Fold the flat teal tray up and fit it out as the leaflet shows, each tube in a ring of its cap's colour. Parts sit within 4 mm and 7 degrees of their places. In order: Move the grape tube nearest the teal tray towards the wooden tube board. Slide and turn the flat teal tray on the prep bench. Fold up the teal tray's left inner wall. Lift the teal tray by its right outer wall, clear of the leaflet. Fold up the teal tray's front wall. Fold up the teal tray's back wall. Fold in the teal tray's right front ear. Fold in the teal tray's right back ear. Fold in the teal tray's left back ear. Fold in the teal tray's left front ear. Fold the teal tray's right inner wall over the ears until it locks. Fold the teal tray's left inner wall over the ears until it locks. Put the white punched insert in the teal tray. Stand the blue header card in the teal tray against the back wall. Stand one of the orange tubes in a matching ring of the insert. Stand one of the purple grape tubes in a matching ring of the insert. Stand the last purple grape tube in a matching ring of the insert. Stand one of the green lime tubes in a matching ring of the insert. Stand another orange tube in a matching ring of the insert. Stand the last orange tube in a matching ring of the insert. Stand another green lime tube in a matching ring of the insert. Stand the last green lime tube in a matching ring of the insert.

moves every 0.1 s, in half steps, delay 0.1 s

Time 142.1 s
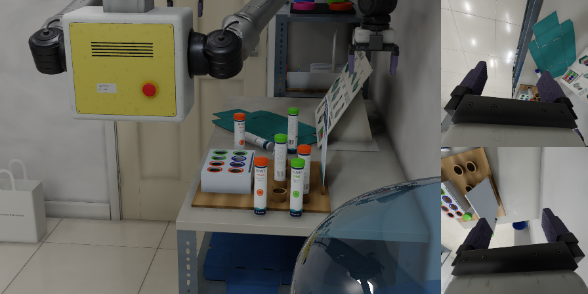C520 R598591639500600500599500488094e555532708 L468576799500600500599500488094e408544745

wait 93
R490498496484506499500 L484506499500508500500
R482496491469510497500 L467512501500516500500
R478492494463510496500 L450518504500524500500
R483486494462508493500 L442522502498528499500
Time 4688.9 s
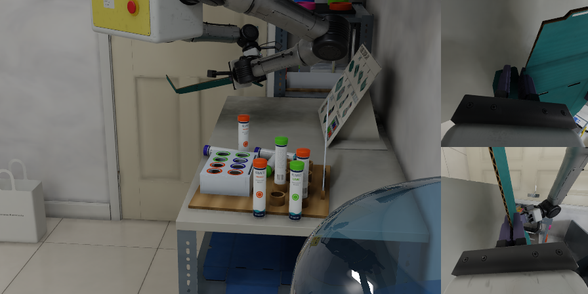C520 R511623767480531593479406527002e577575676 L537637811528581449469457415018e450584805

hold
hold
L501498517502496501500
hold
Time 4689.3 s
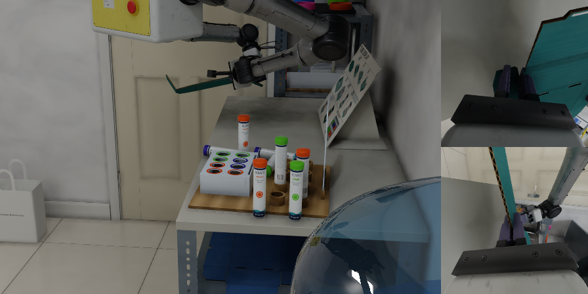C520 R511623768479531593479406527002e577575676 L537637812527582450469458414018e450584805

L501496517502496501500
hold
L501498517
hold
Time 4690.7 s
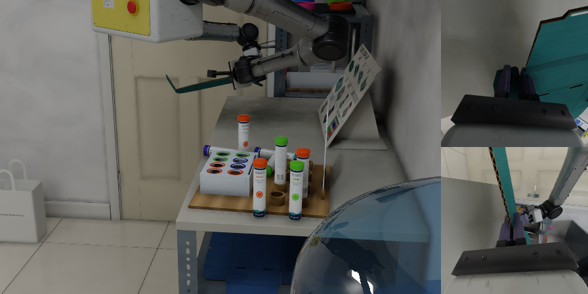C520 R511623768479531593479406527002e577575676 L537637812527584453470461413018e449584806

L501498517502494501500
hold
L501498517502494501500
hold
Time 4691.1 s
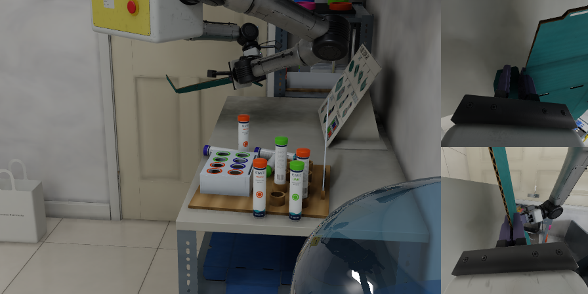C520 R511623767479531593479406527002e577575676 L537637812528585454471462412018e448584807

L501498517502494501500
L503498518503494502500
hold
hold
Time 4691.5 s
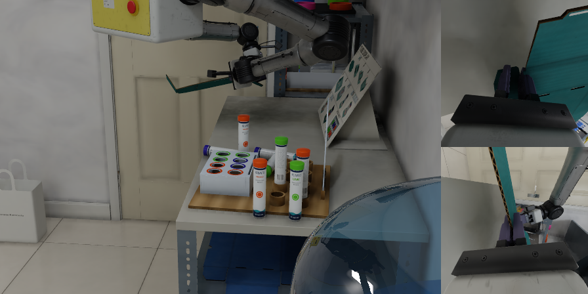C520 R511623767479531593479406527002e577575676 L537637812527586456471464411018e448583807

L501498517502494501500
hold
hold
L501498517502494501500
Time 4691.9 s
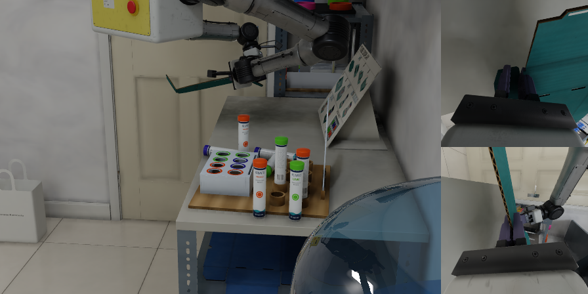C520 R511623767479531593479406527002e577575676 L537637812527586457471465411018e448583807

hold
hold
hold
L501496517502496501500
hold
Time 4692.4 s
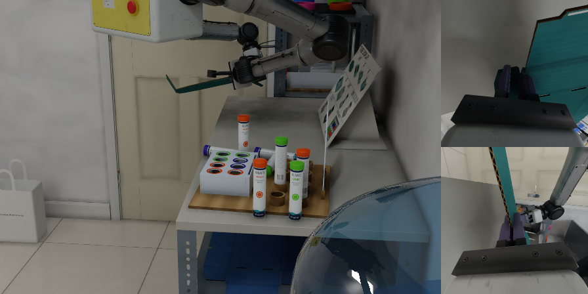C520 R511623767479531593479406527002e577575676 L537637812528586458471466411018e448583807

hold
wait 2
L501498517502494501500
hold
hold
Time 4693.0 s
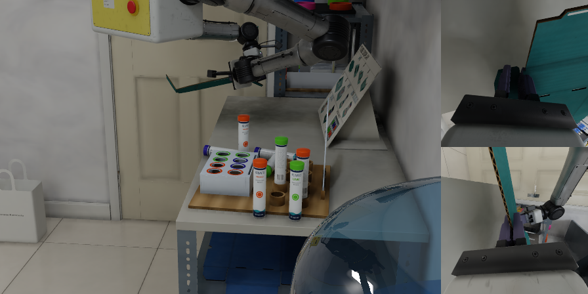C520 R511623767479531593479406527002e577575676 L537637812528587459472467410018e447583807

hold
L503498518502494501500
hold
L501498517502494501500
L501498517502494501500
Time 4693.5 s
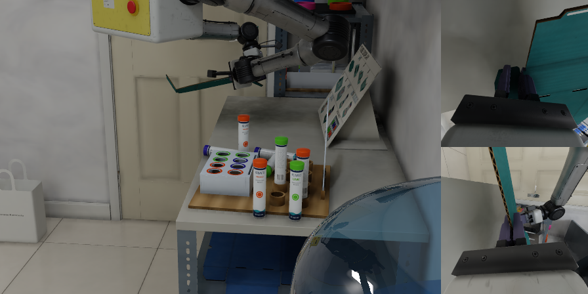C520 R511623767479531593479406527002e577575676 L537637812528587460472468410018e447583807

L501498517503494502500
hold
hold
L503498518502494501500
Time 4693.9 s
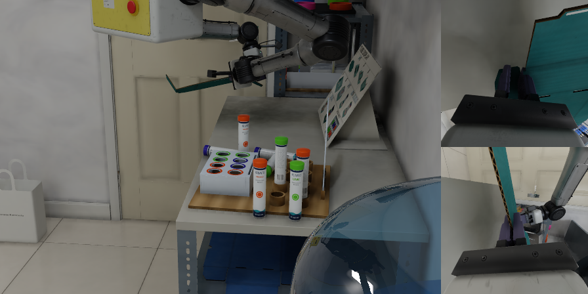C520 R511623767479531593479406527002e577575676 L537637812527588462473469409018e447583808

hold
L503498518502494501500
L501498517503494502500
hold
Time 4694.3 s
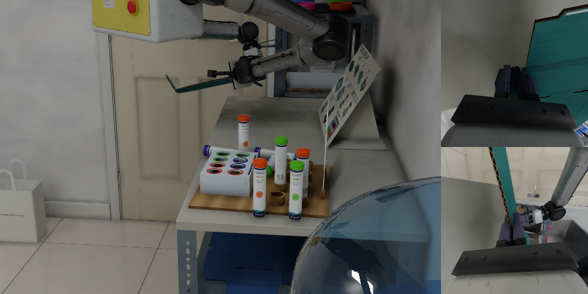C520 R511623767479531593479406527002e577575676 L537637812527589463473470409018e447583808

L503496518502494501500
hold
L503498518502494501500
L501498517502494501500
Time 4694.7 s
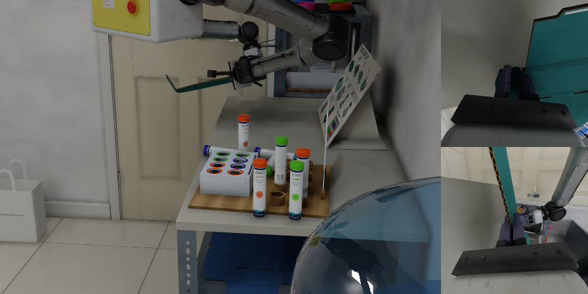C520 R511623767479531593479406527002e577575676 L537637812527589464473471408018e447583808

L501498517502494501500
L501498517502494501500
hold
L503498518502494501500
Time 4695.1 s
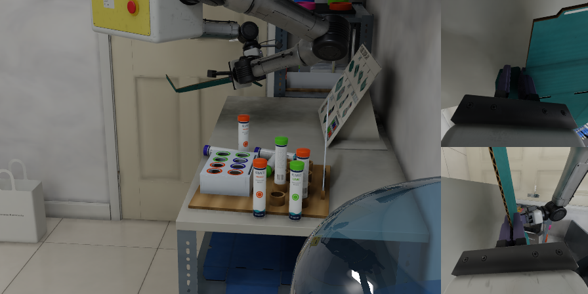C520 R511623767479531593479406527002e577575676 L537637812527590465473472408018e446583808

hold
L503496518502494501500
hold
L501498517502494501500
hold
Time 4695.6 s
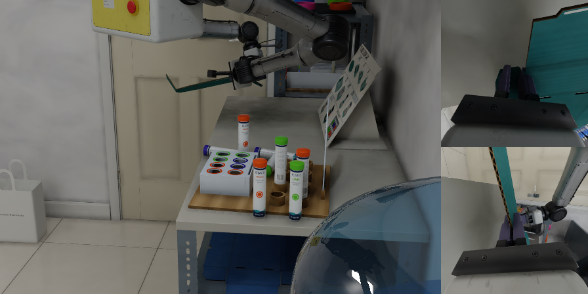C520 R511623767479531593479406527002e577575676 L537637813527590466473473407018e446583808

hold
hold
L503498518502494501500
hold
L501496517502494501500
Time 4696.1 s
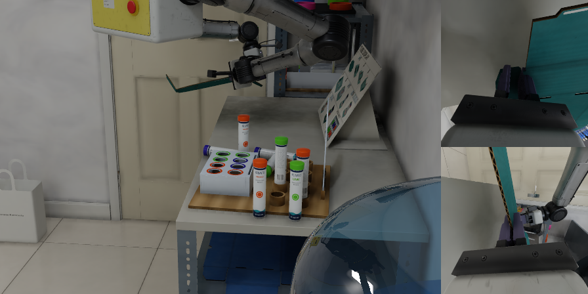C520 R511623767479531593479406527002e577575676 L537637813527590467474474407018e446583808

hold
L501498517502494501500
hold
L503498518502494501500
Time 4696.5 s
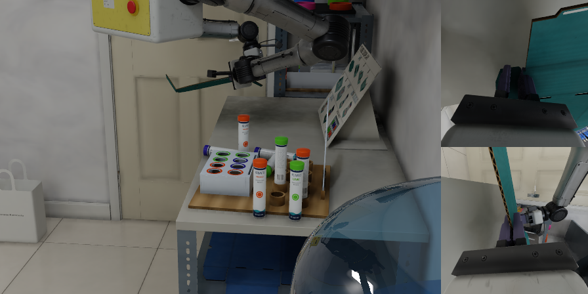C520 R511623767479531593479406527002e577575676 L537636813527591468474475407018e446583808

L503498518503494502500
hold
hold
L501498517502494501500
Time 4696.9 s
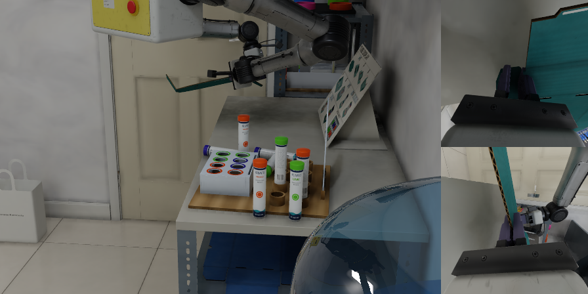C520 R511623767479531593479406527002e577575676 L537637813527591469474476406018e446583808

L501498517504492500500
hold
L503498518
L503498518502494501500
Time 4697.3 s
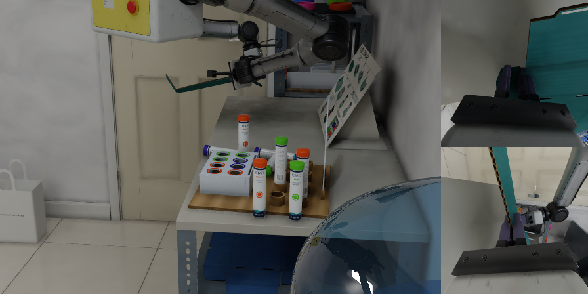C520 R511623767479531593479406527002e577575676 L537637813527592471475478406018e446583809

L503498518503494502500
hold
hold
L503498518502494501500
hold
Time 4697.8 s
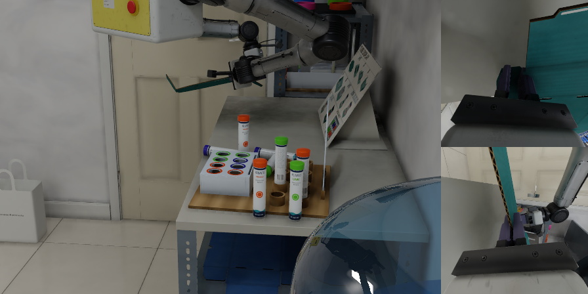C520 R511623767479531593479406527002e577575676 L537637813526592473475479405018e446582809

L503496518503492499500
hold
L501498517502494501500
hold
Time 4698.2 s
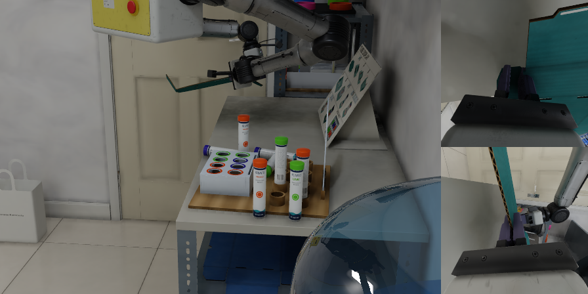C520 R511623767479531593479406527002e577575676 L537636813527593474475480405018e445582809

L504498517502494501500
hold
L504498517502494501500
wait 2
L502498515
L500498514
L500498512
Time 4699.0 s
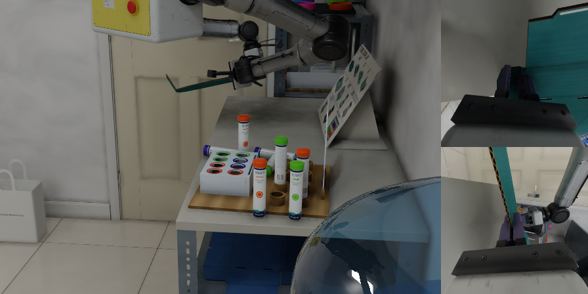C520 R511623767479531593479406527002e577575676 L537636813527593475475481405017e445582809

L498498511
L499496509
hold
L502498508
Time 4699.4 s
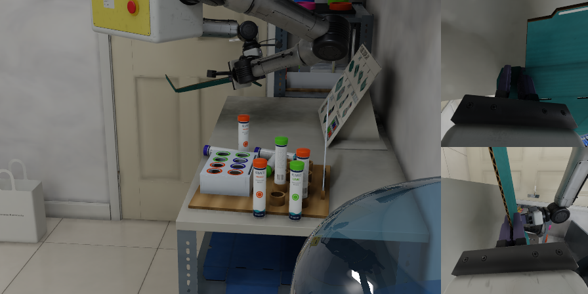C520 R510623767479531593479406527002e577575676 L536636812527593475476482405016e444582809

L500498507
hold
L501498510
hold
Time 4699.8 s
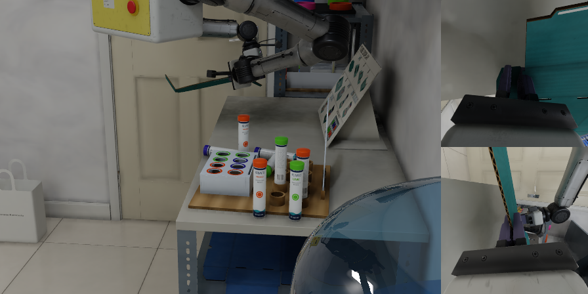C520 R510623767479531593479406527002e577575675 L536636812527593475476482405016e444583809

hold
L501498510499494502500
L501498510499492502500
hold
L501498510496490502500
L501498510496488502500
L503498511496486502500
L503498511495484504500
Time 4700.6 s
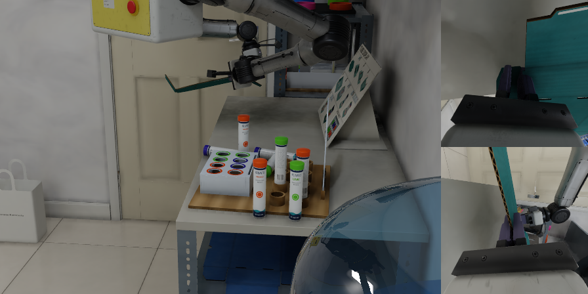C520 R510623766478531592479406527002e577574675 L536636812527593475477482404016e444583809

hold
L504496509495482504500
L504496509495480504500
L503498511494480506500
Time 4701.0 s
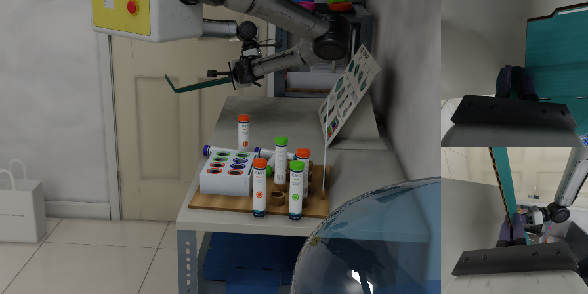C520 R511623766478531592479406527002e577574675 L536636812527593475478481404015e443583809

L503498511494480506500
L504496509494478506500
L504496509
L504498509495478504500
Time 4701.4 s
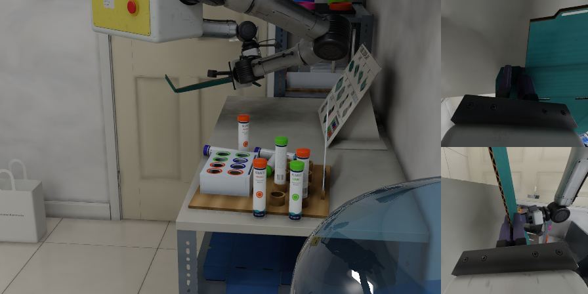C520 R511623766478531592479406527002e577574675 L535636812527593475482480404015e443583809

L504498509495478504500
L504496509494478506500
L505496510494478506500
L505496510494478506500
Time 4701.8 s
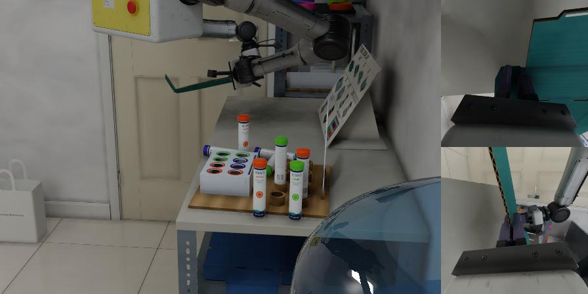C520 R511623766478531592479406527002e577574675 L535636812527593475485479403015e443583809

L504498509494478506500
L503498511494478506500
L503496511494478506500
L505496510494478506500
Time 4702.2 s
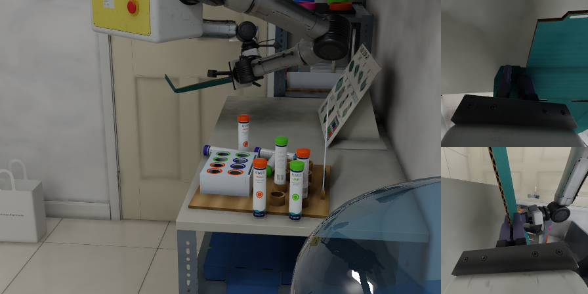C520 R511623766478531592479406527002e577574675 L535637812526593475488478403016e443583809

L505496510494478506500
L505496510494476506500
hold
L504498512495476504500
